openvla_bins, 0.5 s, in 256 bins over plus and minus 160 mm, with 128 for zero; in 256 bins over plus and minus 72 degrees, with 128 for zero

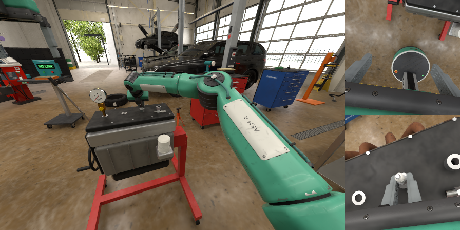R -198 -63 730, -7 45 89, 99 -5 11, 16. L -401 -172 320, 0 88 47, 95 -15 28, 110. Camera 336, 0 -88 -47

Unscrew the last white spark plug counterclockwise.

133 127 130 129 61 93 0 128 128 128 128 128 128 255
